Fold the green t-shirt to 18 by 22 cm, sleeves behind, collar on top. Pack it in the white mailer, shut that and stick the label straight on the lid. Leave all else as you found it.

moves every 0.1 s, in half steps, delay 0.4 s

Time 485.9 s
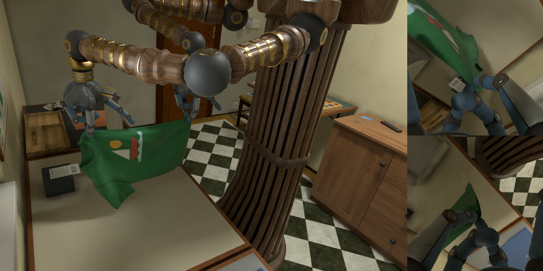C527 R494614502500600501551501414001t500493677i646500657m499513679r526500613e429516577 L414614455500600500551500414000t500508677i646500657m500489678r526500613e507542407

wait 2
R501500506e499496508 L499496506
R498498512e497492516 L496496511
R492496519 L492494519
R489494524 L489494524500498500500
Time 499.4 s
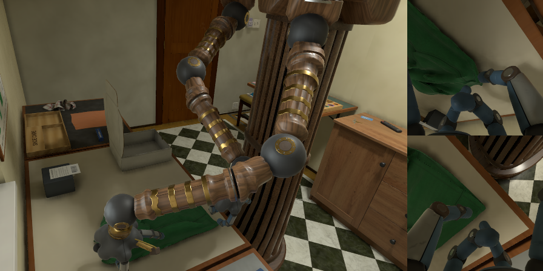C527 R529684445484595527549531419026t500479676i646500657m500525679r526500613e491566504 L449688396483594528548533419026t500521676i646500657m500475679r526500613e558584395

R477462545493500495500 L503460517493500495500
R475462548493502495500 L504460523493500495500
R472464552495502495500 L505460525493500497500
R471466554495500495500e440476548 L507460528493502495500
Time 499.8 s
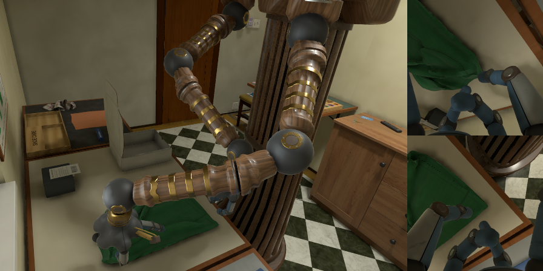C527 R527674449487597521550524417026t500479676i646500657m500525679r526500613e477560510 L449679397485596523549528417026t500521676i646500657m500475679r526500613e559579391

R471470556493500497500e442476550 L507462530493502495500
R471472556493500497500e445482555 L506462532493500495500
R471476554495500495500e448486557 L506466532493500495500
R474476550497500495500e455484553 L504466531493500495500
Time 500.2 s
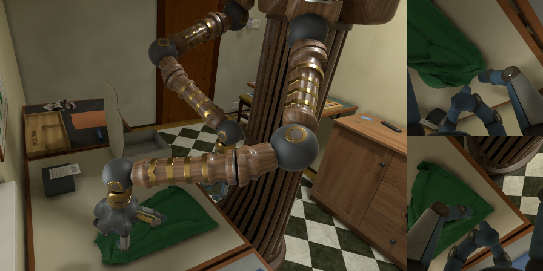C527 R521666459491598515550517415026t500479676i646500657m500525679r526500613e462554521 L450671401489598518550521416026t500521676i646500657m500475679r526500613e560574389

R475478548496500497500e460482549 L506468532493500497500
R475480548496500497500 L506470532494500497500
R477482548498500498500 L506472532495500495500
R475482548498500498500 L504474533
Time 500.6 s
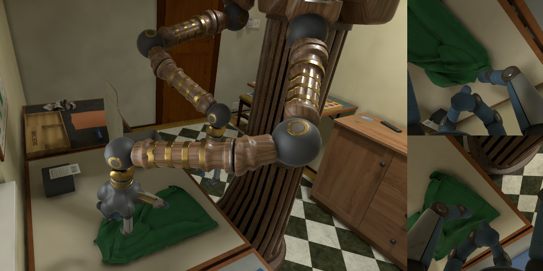C527 R514661470494599509551511415026t500479676i646500657m500525679r526500613e450550534 L452663407493599512550514415027t500521676i646500657m500475679r526500613e558570387

R473482548496500497500 L503474535496500497500e480486500
R474482550 L503476537494500497500e478484500
R474484552498500500500e471480554 L505476538e477486502
R472486552496500497500e473480558 L505476538496500497500e479490504
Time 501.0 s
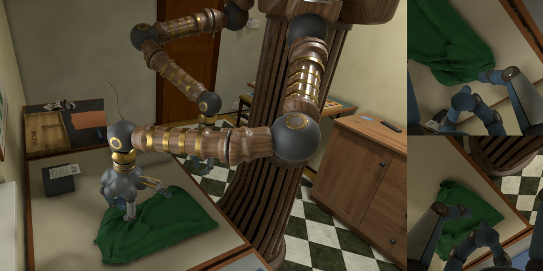C527 R509657481496600506551507414026t500479676i646500657m500525679r526500613e442547545 L453657414495600507551509414027t500521676i646500657m500475679r526500613e556567386

R472486552 L505478540496500497500
R476490550498500498500 L503482539496500497500
R477492546498500500500 L501484535496500497500
R480494539498500500500 L504486531496502497500
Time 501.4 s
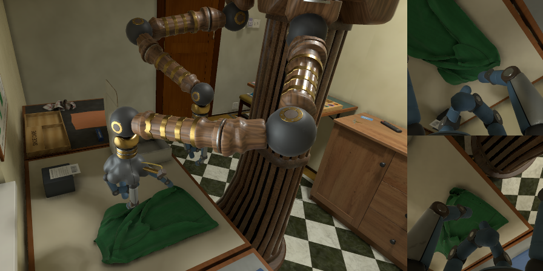C527 R502653491498600503552504414026t500479676i646500657m500525679r526500613e435543558 L453652421497600504551505414027t500521676i646500657m500475679r526500613e553563386

R484496532 L503488527
R489496524498502500500e492490529 L502492521498500498500
R495496517e494490519 L503494515
R496498511500500500500 L502496509
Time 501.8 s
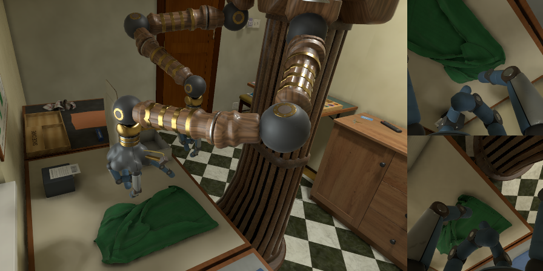C527 R497651501499600501552502414026t500479676i646500657m500525679r526500613e431540571 L454648429499600501551502414027t500521676i646500657m500475679r526500613e549562387

R499500506
hold
hold
R500504502 L499504508
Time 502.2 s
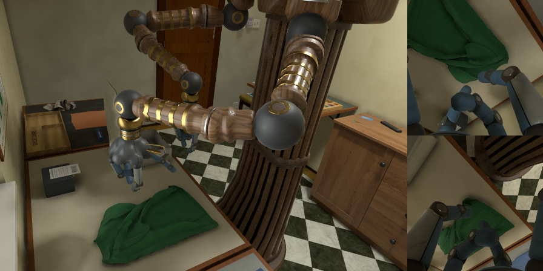C527 R495650506500600500551500414026t500479676i646500657m500525679r526500613e430539575 L454647432500600500551500414027t500521676i646500657m500475679r526500613e547562387

R498512500 L493512513
R498520500 L488520518
R496524499 L484526521
R496528497 L481532523
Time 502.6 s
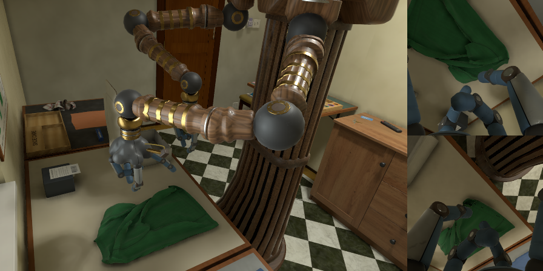C527 R494651506500600500551500414026t500479676i646500657m500525679r526500613e430539575 L454647432500600500551500414027t500521676i646500657m500475679r526500613e547562387

R494532497 L479534525e470514521
R496532497 L479534526
R496532497 L479534526
R494532497 L481536527
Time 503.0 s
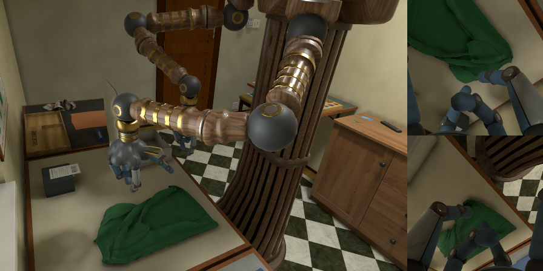C527 R493655505500600500551501414026t500479676i646500657m500525679r526500613e431543575 L451653436500600500551500414027t500521676i646500657m500475679r526500613e542566391

R494532497e502514498 L481536527
R496532497e502514498 L479534526
R494532497498500500500e504518499 L479534526
R494532497 L479534526
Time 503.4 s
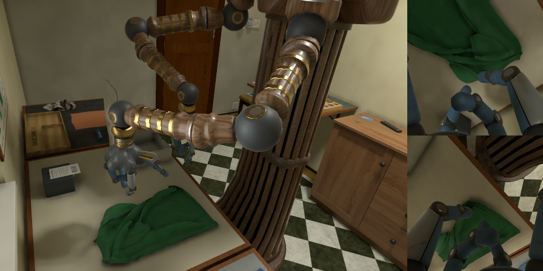C527 R492663504500600501551501414026t500479676i646500657m500525679r526500613e432548574 L446661441501600500551500414027t500521676i646500657m500475679r526500613e536570396

R494532497 L481536527
R496532497500500500500 L481536527
R494532497 L479534525
R494528497 L481530525e470510531
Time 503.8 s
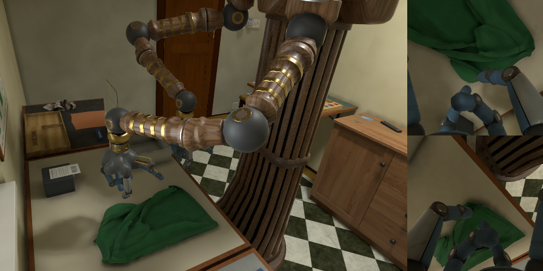C527 R491671502500600500551500414026t500479676i646500657m500525679r526500613e433552573 L441669446501600500551500414027t500521676i646500657m500475679r526500613e531574401

R496526497 L483528523
R498520498 L487522516
R498514500 L491514513
L497504507
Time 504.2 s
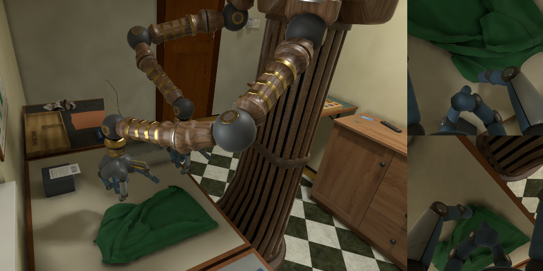C527 R489678501500600500551500414026t500479676i646500657m500525679r526500613e434556572 L436677452501600500551500414027t500521676i646500657m500475679r526500613e525578408

L501500504
hold
hold
R500506498 L500504502
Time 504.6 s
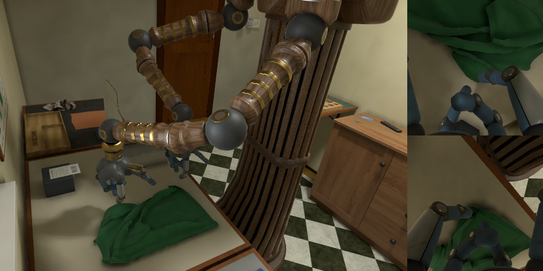C527 R488682500500600500551500414026t500479676i646500657m500525679r526500613e435558572 L433682455500600500551500414027t500521676i646500657m500475679r526500613e522579411

R497514495 L496512501
R493518493 L493518503
R492522490e504506489 L491522502
R494524489 L491522502
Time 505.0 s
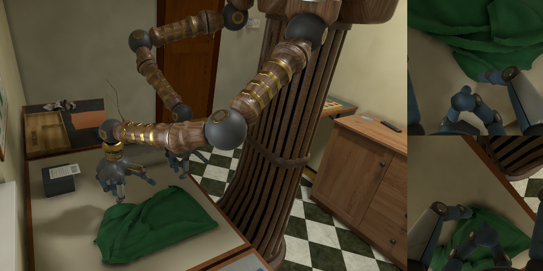C527 R488682500500600500551500414026t500479676i646500657m500525679r526500613e435559572 L433682455500600500551500414027t500521676i646500657m500475679r526500613e522579411

R494522489 L491522502
R492522488 L491522502
R494522491 L491522502
R495520493 L491518502
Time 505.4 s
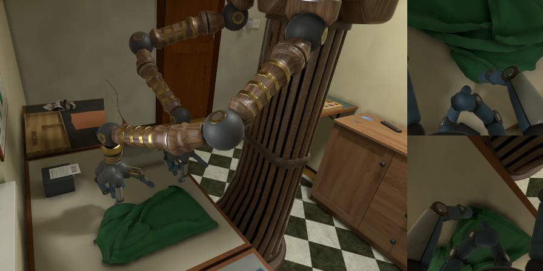C527 R487687498500600500551500414026t500479676i646500657m500525679r526500613e437561569 L431687455500600500551500414027t500521676i646500657m500475679r526500613e521582414

R495514493 L493514503
hold
R502500500 L502500500
hold
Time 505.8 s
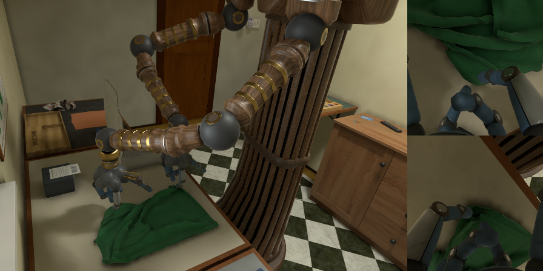C527 R485692496500600500551500414026t500479676i646500657m500525679r526500613e438564568 L429692455500600500551500414027t500521676i646500657m500475679r526500613e519584418

R502500502
hold
hold
hold
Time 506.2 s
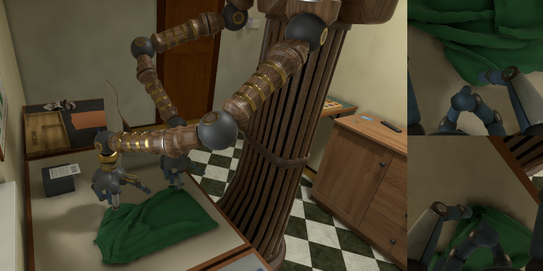C527 R484694495500600500551500414026t500479676i646500657m500525679r526500613e439565567 L428694455500600500551500414027t500521676i646500657m500475679r526500613e518584419

R502502502 L502502502
R502506502 L502504502
R502506502 L502504502
R502504500 L502504502
R502504500 L502504502
R502504502 L502504502
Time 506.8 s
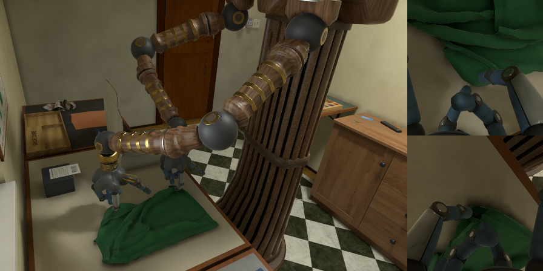C527 R484694495500600500551500414026t500479676i646500657m500525679r526500613e439565567 L428694455500600500551500414027t500521676i646500657m500475679r526500613e518585419

R502506502
R500506502 L502502502
R500504502 L502502500
R502504502
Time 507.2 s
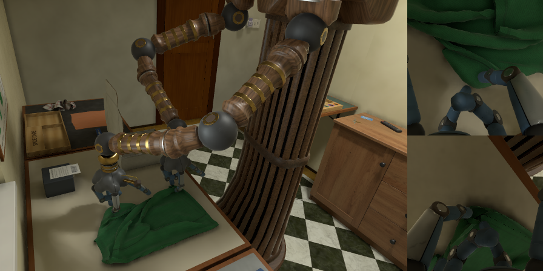C527 R485696495500600500551500414026t500479676i646500657m500525679r526500613e439566567 L428696455500600500551500414027t500521676i646500657m500475679r526500613e518585420

R502506500 L502500502
R502506500 L502502502
R502504502
R502504502 L502500502
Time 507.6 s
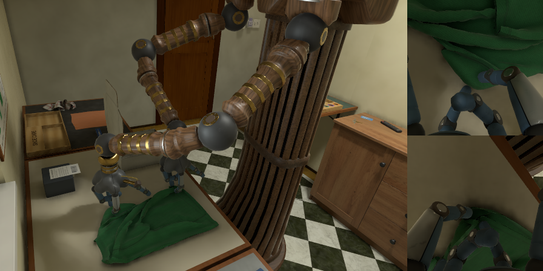C527 R484697495500600500551500414026t500479676i646500657m500525679r526500613e440567567 L428696455500600500551500414027t500521676i646500657m500475679r526500613e518585420

R502506502 L502502502
R502506502 L502502502
R502504502 L502502502
R502506502 L502504502
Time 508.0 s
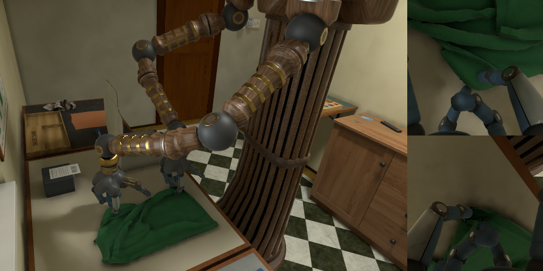C527 R484699495500600500551500414026t500479676i646500657m500525679r526500613e440568567 L428697455500600500551500414027t500521676i646500657m500475679r526500613e518586420

L502504500
R499504504 L502502500
hold
hold
